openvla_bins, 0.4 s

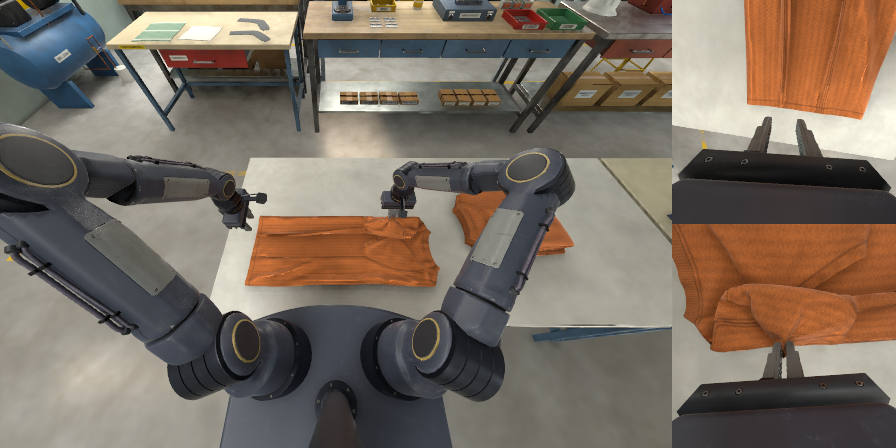R 215 -36 879, 0 48 88, -100 0 0, 6. L -287 -6 754, 1 40 92, -1 92 -40, 35. Base. Head 0 58. Camera 1579, 0 -53 -85

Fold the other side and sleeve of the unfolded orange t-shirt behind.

128 127 126 128 128 128 16 128 128 128 128 128 128 80 128 128 128 128 128
